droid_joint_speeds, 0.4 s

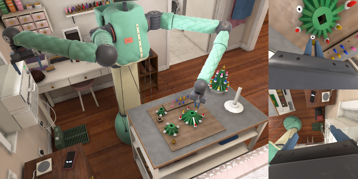R joints 103 10 68 118 69 101 48, 290 -752 1393, 0 0 -100, 0 -100 0, 110. L joints 87 46 -117 108 78 -63 4, 696 225 878, 0 0 -100, -88 -48 0, 11. Torso joints 817. Base. Camera 1425 -606 1977, -70 31 -65, 47 88 -9

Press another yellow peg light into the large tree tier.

[0.00, 0.00, 0.00, 0.00, 0.00, 0.00, 0.00, 0.00, 0.00, 0.00, 0.00, 0.00, 0.00, 0.00, 0.00, 1.00, 0.000, 0.000, 0.000, 0.000]
